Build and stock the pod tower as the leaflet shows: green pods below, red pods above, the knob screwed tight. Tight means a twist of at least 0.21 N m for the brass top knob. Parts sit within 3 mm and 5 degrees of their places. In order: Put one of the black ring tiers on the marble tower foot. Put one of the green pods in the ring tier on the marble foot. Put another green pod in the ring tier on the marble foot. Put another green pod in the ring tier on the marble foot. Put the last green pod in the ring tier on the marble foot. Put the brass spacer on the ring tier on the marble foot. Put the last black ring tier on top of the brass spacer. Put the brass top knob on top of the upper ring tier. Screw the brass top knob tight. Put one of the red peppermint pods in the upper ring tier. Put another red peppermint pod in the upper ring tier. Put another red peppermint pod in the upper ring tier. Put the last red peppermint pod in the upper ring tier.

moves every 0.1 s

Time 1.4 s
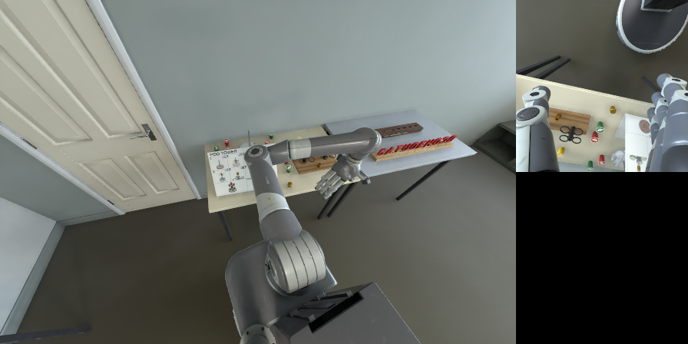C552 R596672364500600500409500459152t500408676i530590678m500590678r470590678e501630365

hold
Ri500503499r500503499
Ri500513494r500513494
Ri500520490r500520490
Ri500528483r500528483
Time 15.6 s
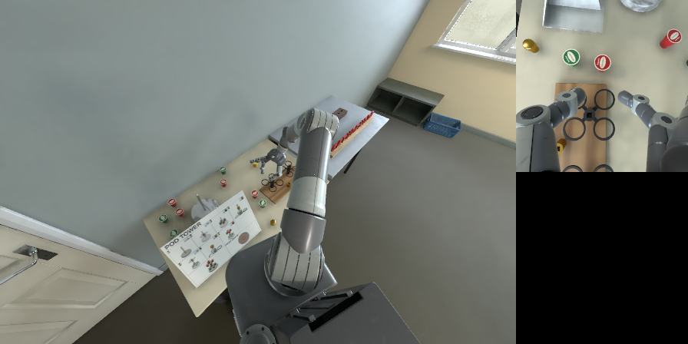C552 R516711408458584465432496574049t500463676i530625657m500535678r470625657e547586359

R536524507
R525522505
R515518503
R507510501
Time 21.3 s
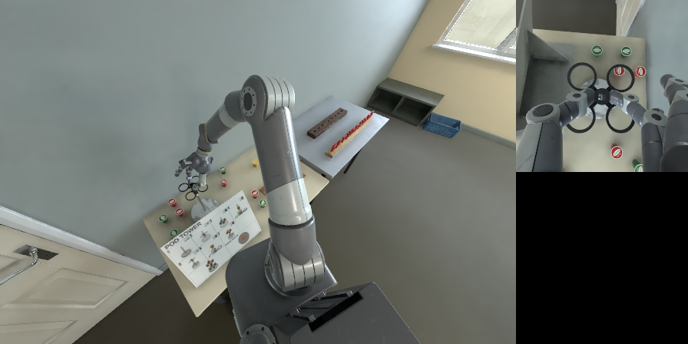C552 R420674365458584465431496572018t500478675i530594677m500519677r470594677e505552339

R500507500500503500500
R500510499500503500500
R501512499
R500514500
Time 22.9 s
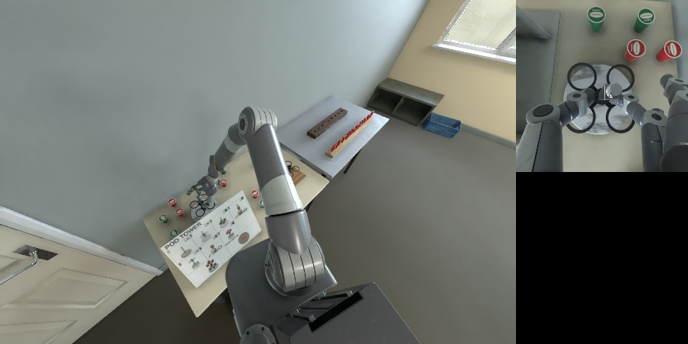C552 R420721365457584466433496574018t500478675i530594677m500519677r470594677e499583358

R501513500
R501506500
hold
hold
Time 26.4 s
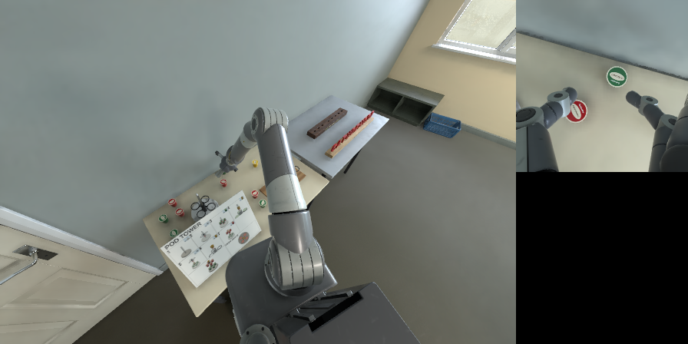C552 R442723430460585534560496580075t500450676i530625657m500548678r470624657e506585360

R490516534501521499500
R491516523501516499500
R494513513501511499500
R497507505501506499500
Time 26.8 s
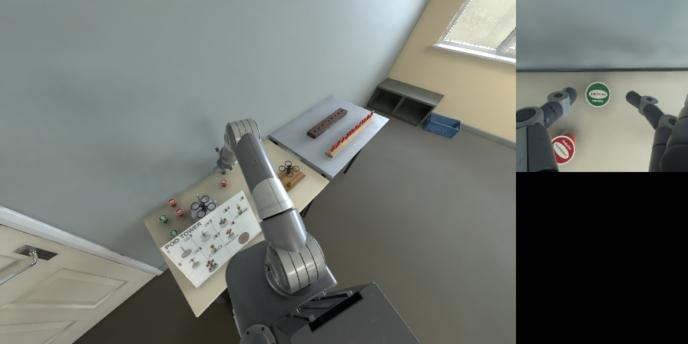C552 R439730441471586542578496562075t500450676i530625657m500548678r470624657e487593357

R498502501
hold
hold
hold
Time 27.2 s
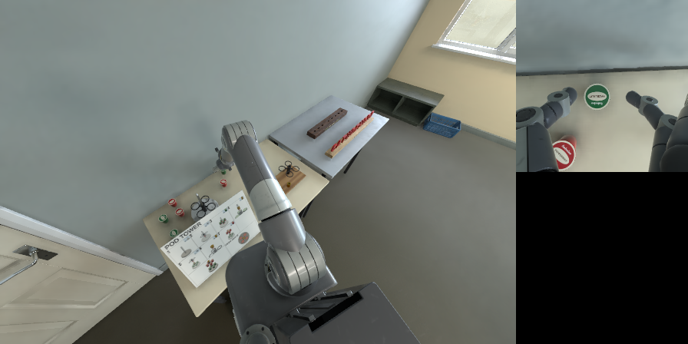C552 R439731441472586543579495561075t500450676i530625657m500548678r470624657e485594356

hold
hold
hold
R498508498t500507500m500493500
R496515497t500512500m500488500
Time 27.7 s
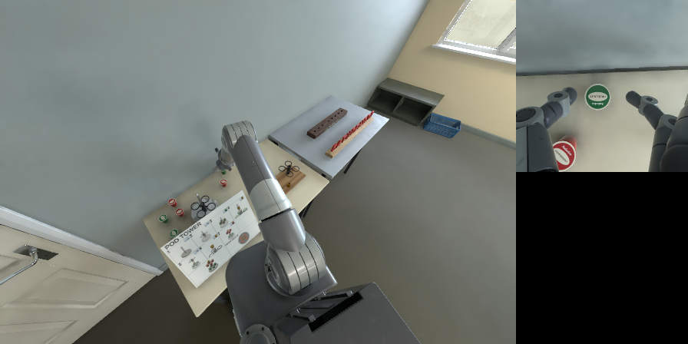C552 R438732441472586543579495561073t500450676i530625657m500547678r470624657e485595357

R498518498t500512500m500488500
R499515500t500512500m500488500
R501509500t500512500m500489500
Rt500504500m500498500
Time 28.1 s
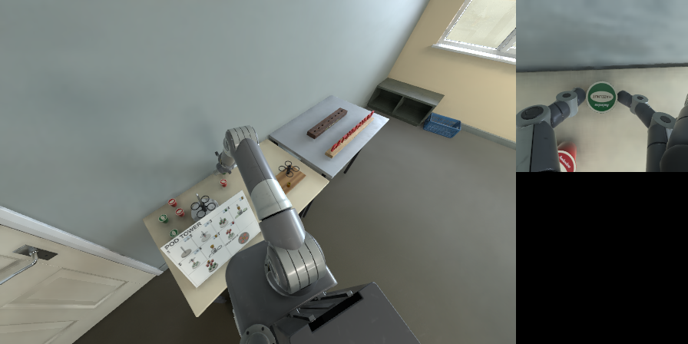C552 R438738441472586543579495561044t500465676i530625657m500532678r470624657e486600359

Rt500504499i500499501m500495499r500498501
Rt500507499i500496504m500490498r500494505
Rt500510497i500492507m500484496r500492506
Rt500509498i500491507m500487497r500492506
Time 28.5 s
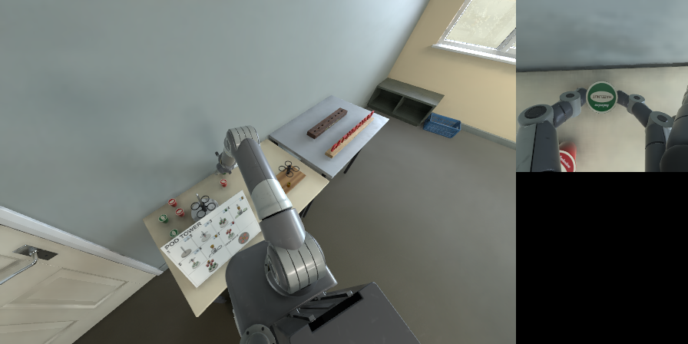C552 R438738440472586543579495561036t500469675i530621660m500528677r470619661e487600359

Rt500509498i500492506m500487497r500492506
Rt500508498i500492506m500489497r500492505
R500494500500497500500t500503499i500492505m500495499r500492505
R501484499500493500500r500492505
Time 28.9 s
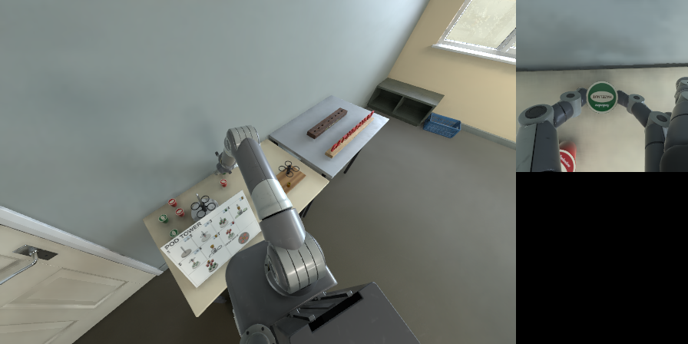C552 R438737440471586543578495563036t500469675i530610668m500528677r470609668e487599359

R503476495500487500500m500494499
R505472488500480500500t500505499i500495503m500492498r500494504
R507472481500475500500t500506499i500493504m500490498r500493504
R508474477500473500500t500507499i500493504m500489497r500492504
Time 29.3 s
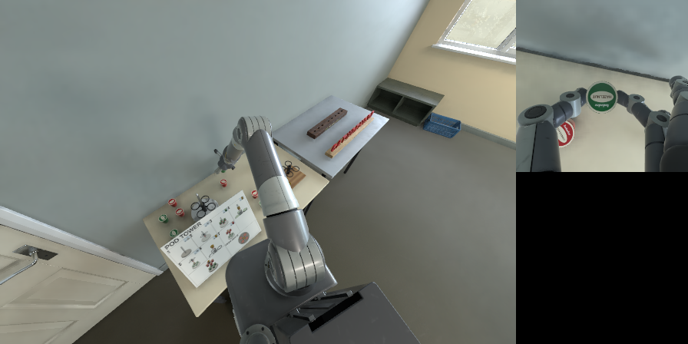C552 R439726435461585534558494582036t500469675i530603672m500528678r470602673e499589360

R507477473499473500500t500508498m500488496
R506480471498473501500t500509498i500496502m500486496r500496502
R506482469499473501500
R505483468499474500500m500487496
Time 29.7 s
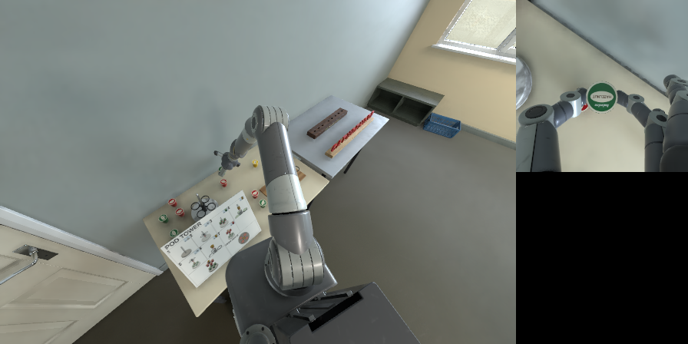C552 R442717422450585516520493598035t500469675i530598675m500527677r470596676e510581359

R502485468499473500500i500498501
R497486467498473500500
R494488466498473500500
R491489467499473500500
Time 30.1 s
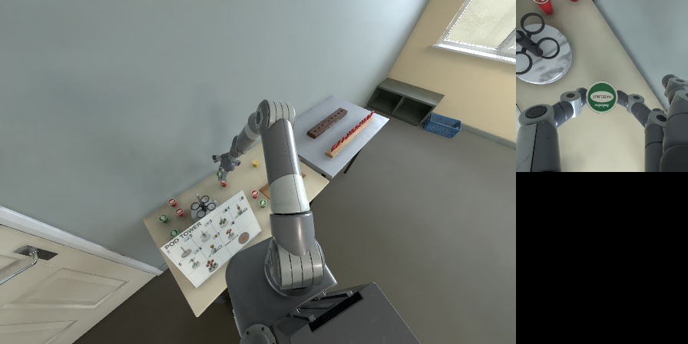C552 R441710408448585495481494598035t500469675i530596676m500527677r470595676e512576357

R488492467499473500500
R484493469499473499500
R479496470499473499500
R476498471499473500500
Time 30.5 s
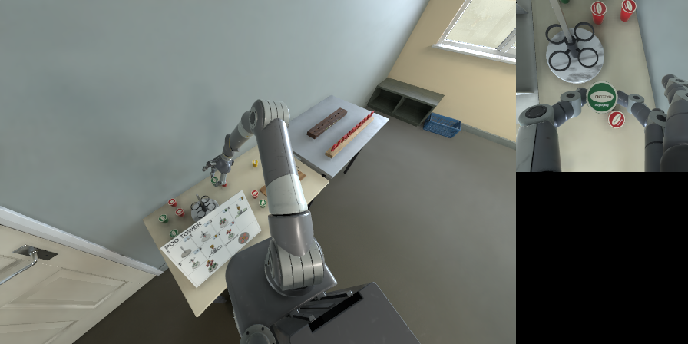C552 R435707394455586475443494582035t500469675i530596676m500527677r470595676e507576356

R475501471499473500500
R475505474499473499500
R475511477500474499500
R477517480500475500500
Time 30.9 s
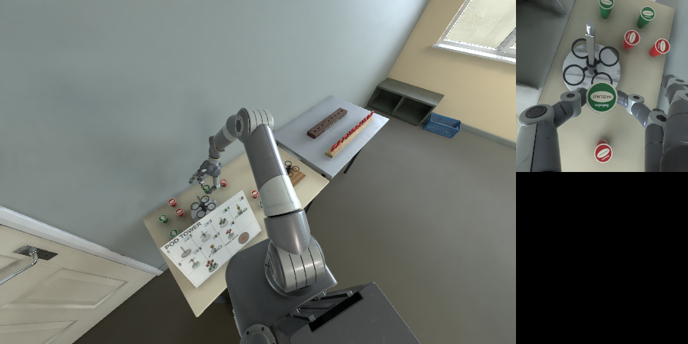C552 R425710382469586459415494552035t500469675i530596676m500527677r470595676e495583357

R484519486500479500500
R491518493500485500500
R496512497500491500500
R500505499
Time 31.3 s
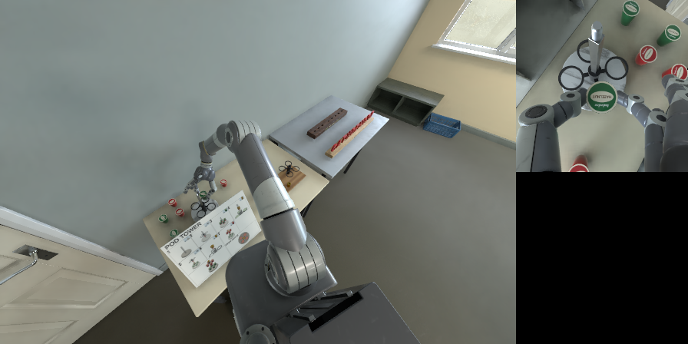C552 R420717377480586452405495530035t500469675i530596676m500527677r470595676e487593357

Rt500507498i500499500m500489497r500499500
R500500500500500500500t500504499m500494498
Rt500503499i500502499m500495499r500503499
Ri500504498r500505498
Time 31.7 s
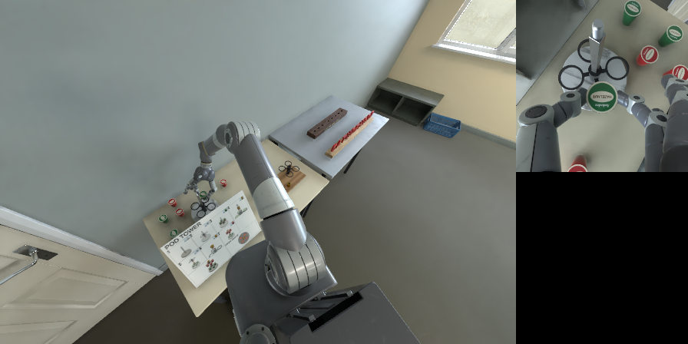C552 R420717377480586452405495529036t500469675i530595676m500528678r470595676e487594357

R500504499i500505497r500506497
R500513498i500504498r500504498
R499519499
R499519500i500502499r500502499
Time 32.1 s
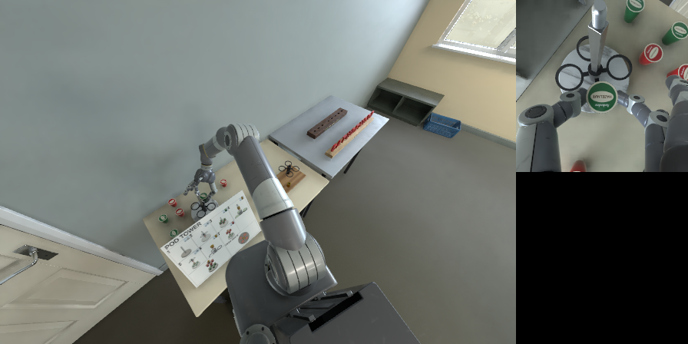C552 R420722377481586452405495529036t500469675i530601673m500528678r470601673e486598358

R500513500
R501505500
hold
hold
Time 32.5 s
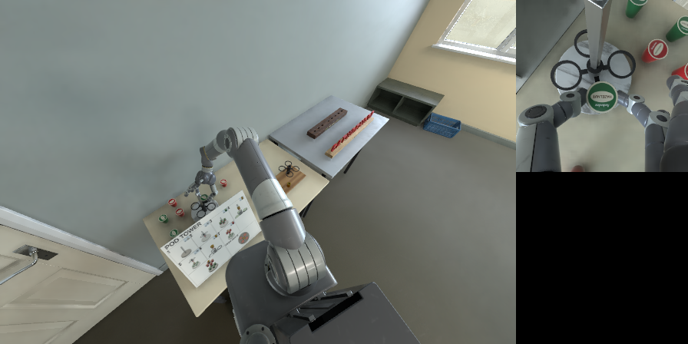C552 R420725377480586452405495529036t500469675i530602673m500528678r470602673e486600358

R500500500
Rt500502500m500497499
Rt500501500m500499500
Rt500498500m500502500
R500501500t500497500m500503500
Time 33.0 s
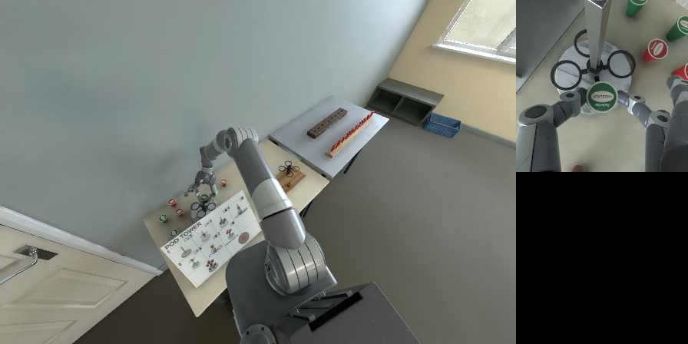C552 R420725377480586452405495530039t500467676i530602673m500530678r470602673e486600358

Rt500496500m500504500
R500501500t500492500i500507496m500507500r500506496
R500501500t500492500i500514491m500506500r500514491
R500501500t500495500i500517489r500517489
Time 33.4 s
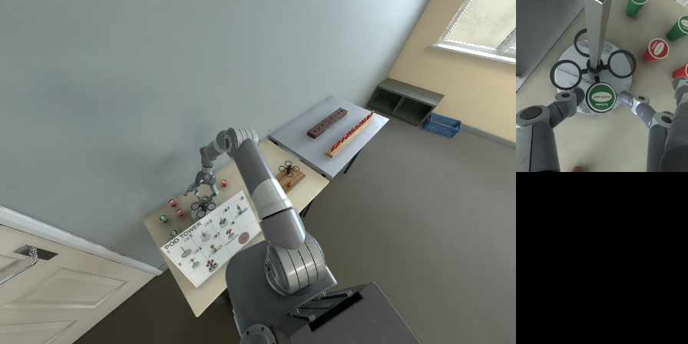C552 R420726377480586452405495530053t500460676i530611667m500537678r470611667e486601358

Rt500499500i500513490m500502500r500515490
Ri500509493r500509493
Ri500506495r500505496
Rr500503497
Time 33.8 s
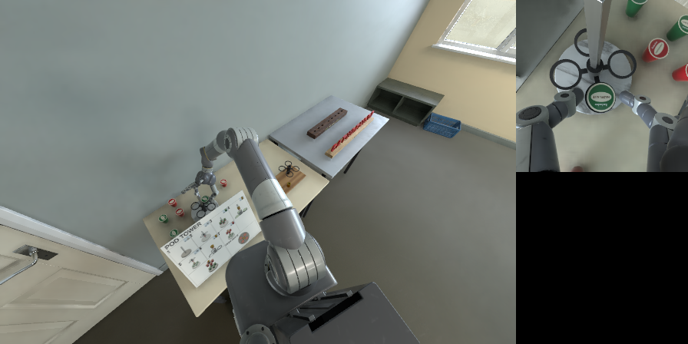C552 R420726377480586452405495530054t500460676i530623658m500538678r470622659e485601358

hold
Ri500501499
hold
R501500500
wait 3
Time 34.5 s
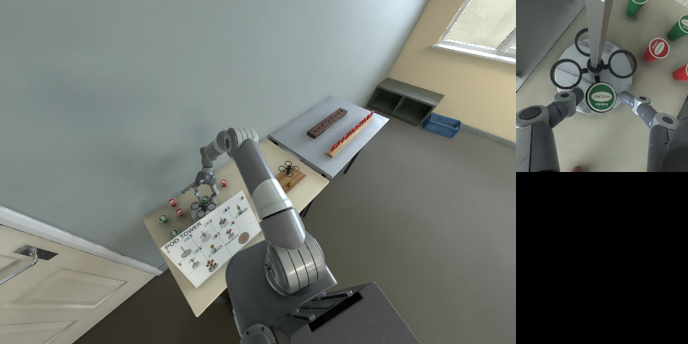C552 R420726377480586452405495530054t500460676i530625657m500538678r470625657e486601358

R500488496500498500500t500491500m500509500
R499476490501496500500t500489500m500511500
R498470478502494500500
R497470465502492499500
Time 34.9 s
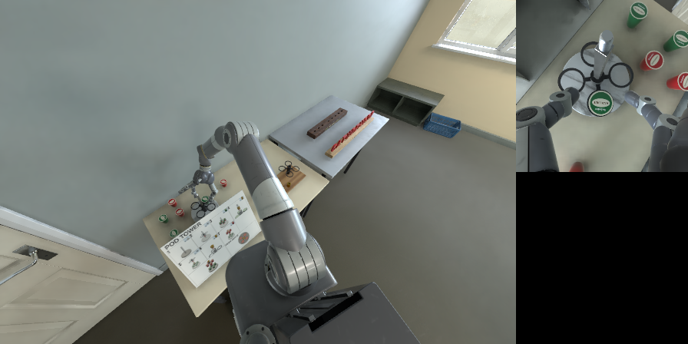C552 R419718372483586453403494524072t500452676i530625657m500547678r470625656e486591356

R494475457502492499500
R490481453502492499500
R485487452501492499500
R479491454501492499500
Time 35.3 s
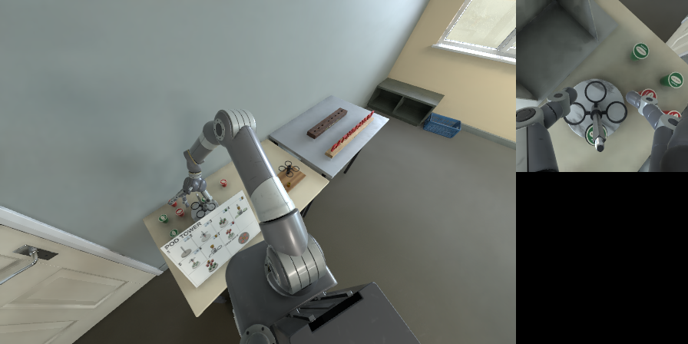C552 R415709352489588454401494512075t500450676i530625657m500548678r470625656e482577348

R472496459502491499500
R465501463502491500500
R460506469502492500500
R458512475502492500500
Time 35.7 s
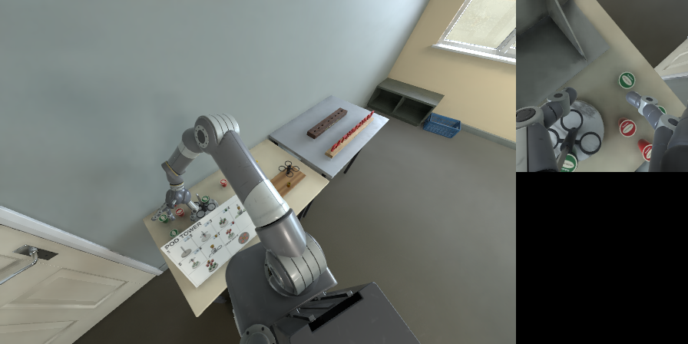C552 R401709336496590456400495499075t500449676i530625657m500548678r470625656e470578341

R458519480502492500500
R463526483502493500500
R475532490502494501500
R488535496502496502500
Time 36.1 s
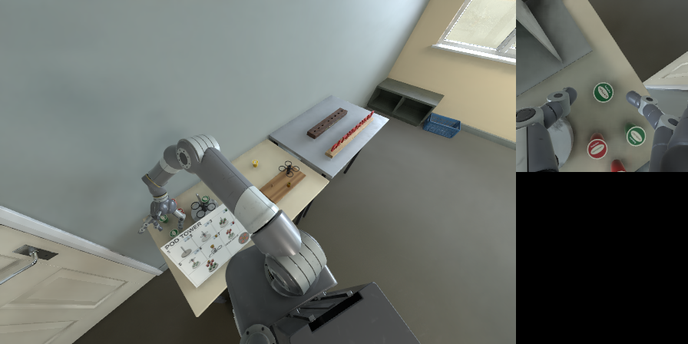C552 R386720328501591458401495487075t500449676i530625657m500548678r470625656e456592335

R496531499501498501500
R500523500
R500512501
R501504501
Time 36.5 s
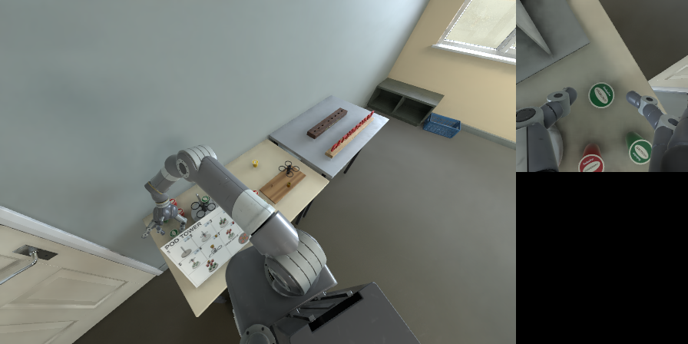C552 R385731328502591459401495485075t500449676i530625657m500548678r470625656e453601335

hold
hold
R499508500t500504500m500496500
R500516500t500512500m500488500
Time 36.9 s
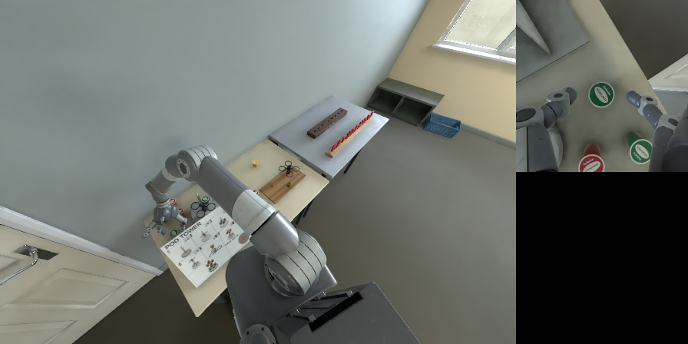C552 R384732328501591459401495486075t500450676i530625657m500548678r470625656e453602335

R501517500t500512500m500488500
R501514500t500512500m500488500
R500508500t500512500m500488500
Rt500512500m500489500
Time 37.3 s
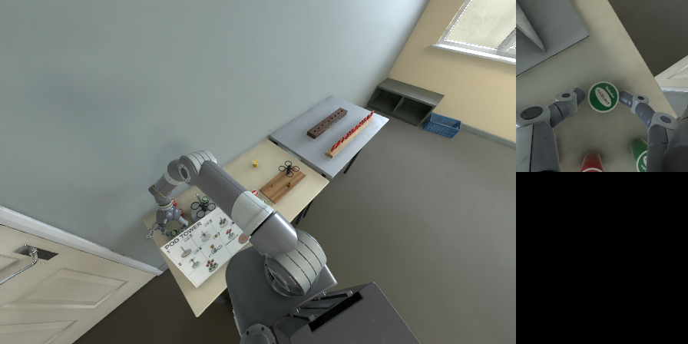C552 R385738328501591459401495485046t500464676i530625657m500533678r470625656e452607335

Rt500503499i500499501m500496499r500499501
Rt500501500i500501500m500499500
Rt500503499i500499501m500494498r500498502
Rt500507498i500494505m500488497r500493506
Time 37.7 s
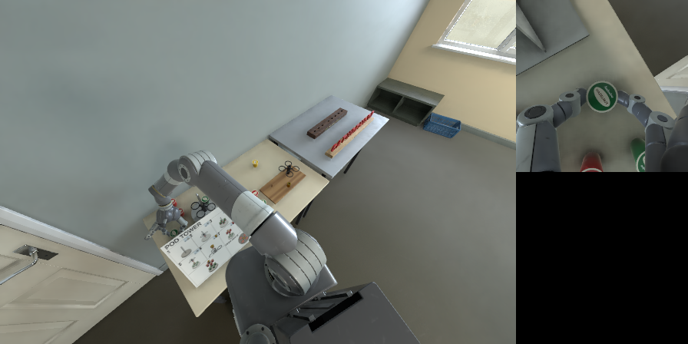C552 R385738328501591459401495486038t500468676i530625657m500529678r470624657e452607335

R501498500t500510498i500491508m500484496r500493506
R501489502500496501500i500491507m500486496r500492506
R502478505500490501500t500510498i500494505r500492506
R507472512500483500500i500494504r500492506
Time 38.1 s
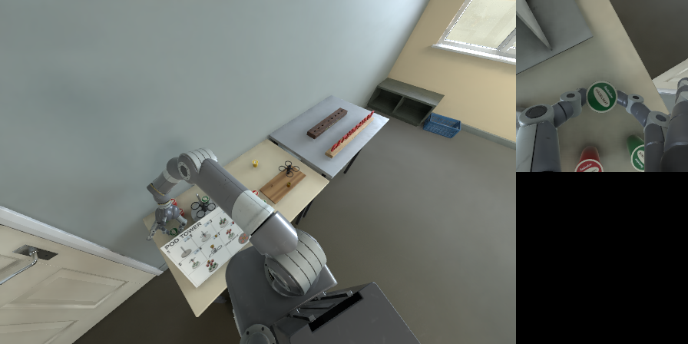C552 R385733329503591459403494478034t500469676i530613667m500527678r470615665e453604335

R512470520500478499500r500492505
R515472527500475499500i500497502m500486496r500492505
R517475530500474499500r500492505
R519478532500473499500r500492505
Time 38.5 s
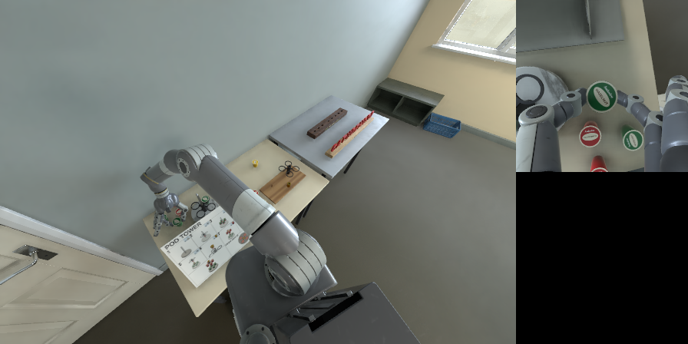C552 R391721340517591463417494445034t500469676i530605672m500527678r470605671e454600335

R520481533500473499500
R521484534500474499500
R521487535501474499500
R520493533501475499500
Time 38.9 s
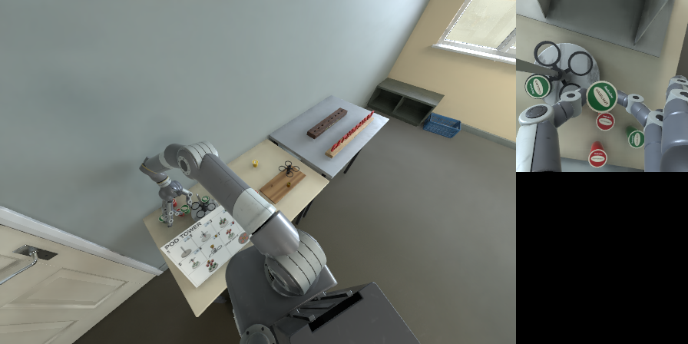C552 R400714355530592473445494417034t500469676i530605672m500527678r470600675e455598336

R518500530500478499500
R513508521500483499500
R507512511501488499500
R502508503501493499500
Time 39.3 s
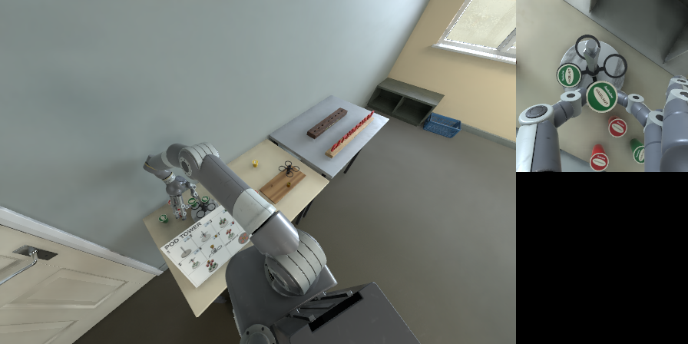C552 R406716364537591482469494405034t500469676i530605672m500527678r470599675e454601336

R501503500t500507498m500488497
Rt500504499m500493498
Rt500503499i500504497m500495498r500501499
R500501501i500505496r500502498
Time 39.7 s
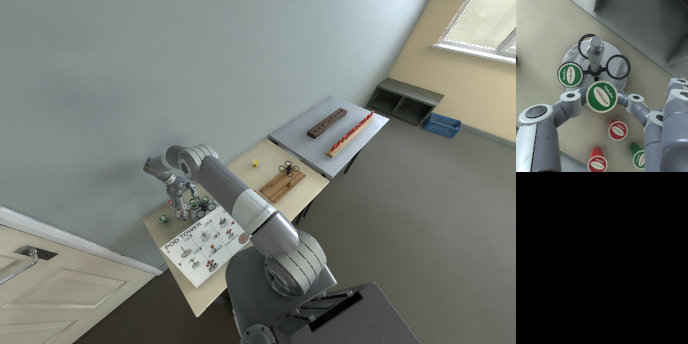C552 R406717365538591484471495404035t500469676i530605672m500528678r470599675e454601336

R499508501i500506496
R499516502m500494499
R499520502
R500517501
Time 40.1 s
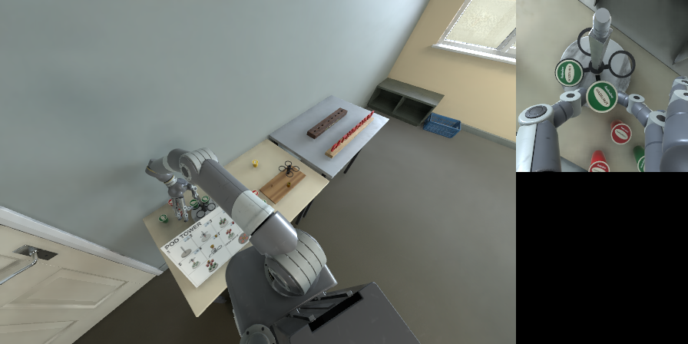C552 R406723365538591483471495404036t500469676i530609669m500528678r470601673e453607336

R500510500
hold
hold
hold
Rt500502499m500497499
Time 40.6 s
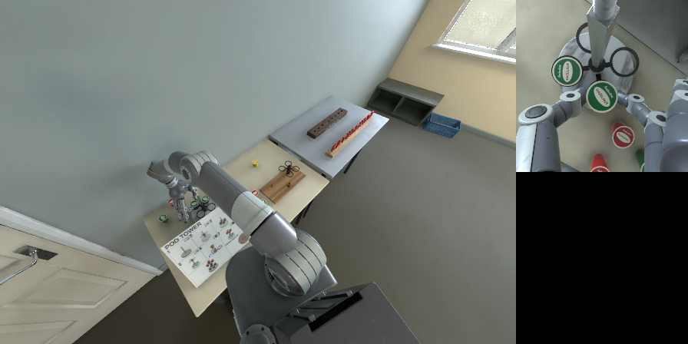C552 R406725365538591484471495404036t500469676i530610669m500528678r470601673e453609336

Rt500499500i500501500m500499500
Rt500498500m500502500
R501501500t500497500m500503500
Rt500496500m500504500
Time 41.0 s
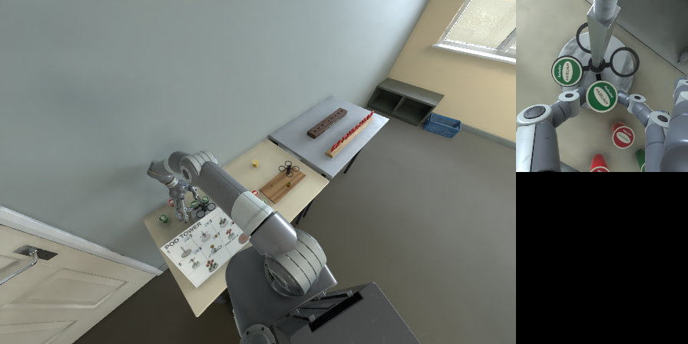C552 R406725365538591484471495404041t500466676i530610668m500530678r470601673e453609336

R500501500t500493500i500504497m500508500r500507496
R500501500t500494500i500509494r500514491
R500501500i500511492r500515490
Ri500509493r500513491
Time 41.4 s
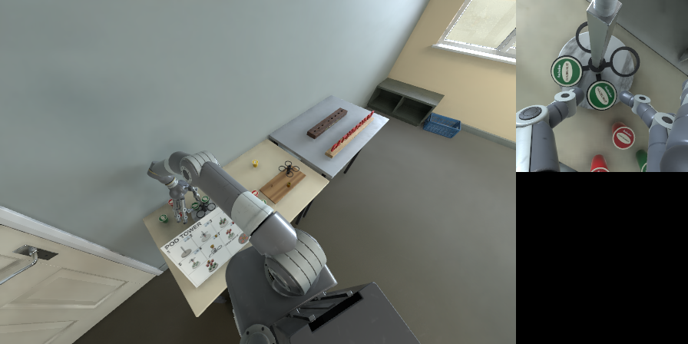C552 R406726365538591484471495404053t500460676i530619662m500537678r470615664e453609336

Ri500506495m500501500r500509493
Ri500503497r500507494
Rr500505496
R499499499500500501500t500496500i500503497m500504500
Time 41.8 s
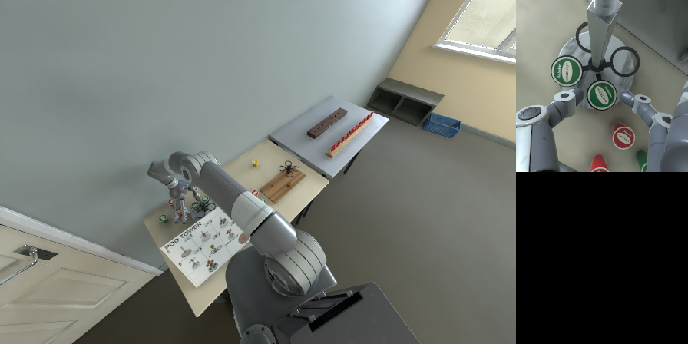C552 R406726365537591484471495404055t500460676i530620661m500538678r470624657e453609336

R492496496501501504500t500489500m500511500
R483493493502501507500
R472494490503501511500i500505496
R463497486504502514500
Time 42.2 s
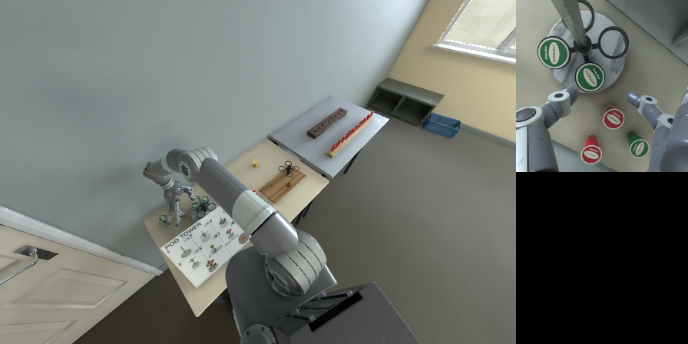C552 R396724362525596486470494405074t500450676i530624658m500548678r470625657e453604336

R459500485505503515500i500502498
R458501484505503516500
R458504483505502517500
R458505484505502517500
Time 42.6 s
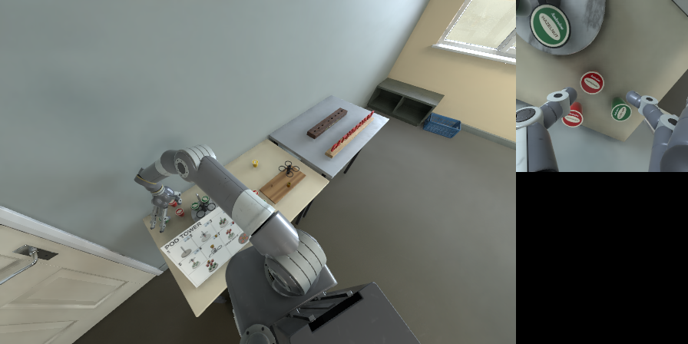C552 R377725355502600493468494406075t500449676i530624657m500548678r470625657e452600334

R460507484505502516500
R464509485505502514500
R474510490504501511500
R484510494503500508500
